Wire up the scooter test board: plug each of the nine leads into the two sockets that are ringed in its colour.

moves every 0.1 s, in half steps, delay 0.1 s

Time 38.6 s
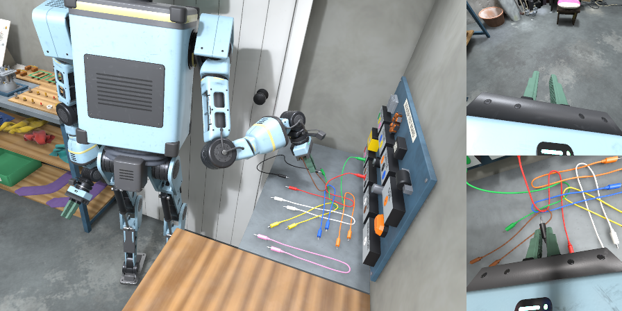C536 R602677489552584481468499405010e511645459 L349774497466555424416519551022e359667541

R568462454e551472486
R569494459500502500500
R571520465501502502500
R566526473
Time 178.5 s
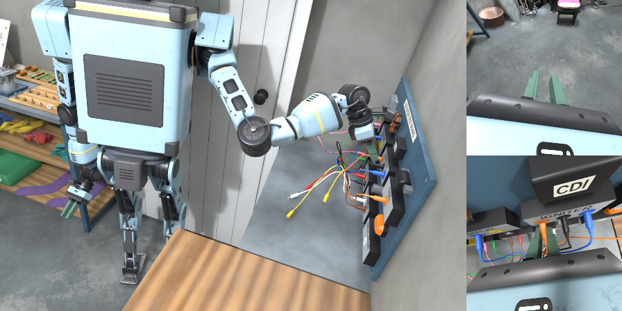C536 R628636454553583481468499405010e531621448 L349774497466555424416519551022e361667539

R498504501
hold
hold
hold
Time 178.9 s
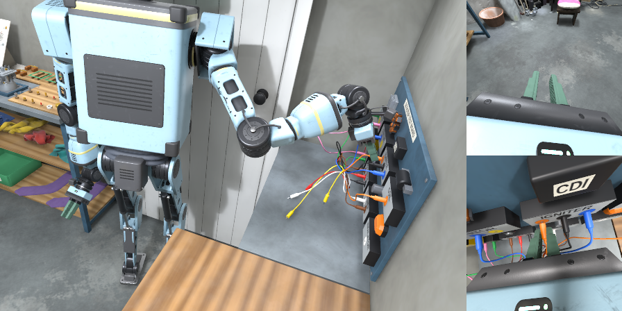C536 R628636454553582481468499405010e531622448 L349774497466555424416519551022e361667539

hold
R502502499
R508502497
R514502495
R518504495
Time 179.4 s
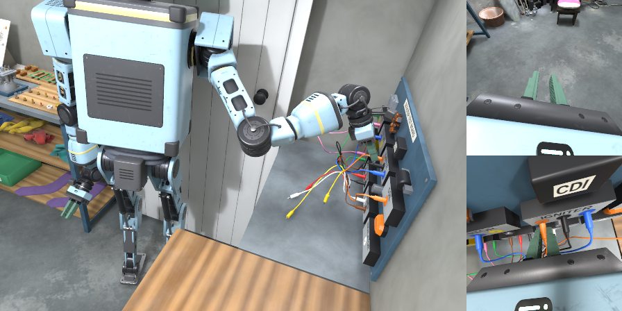C536 R628636454552583481468499405010e531621448 L348774497466555424416519551022e361667539

R520504493
R523504491
R526504492
R527504490
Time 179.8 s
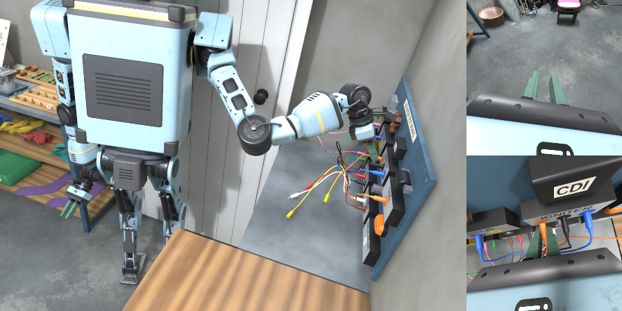C536 R628636454551584482468499405010e532621448 L348775497466555424416520551022e361667539

hold
R529504489
R532504490
hold
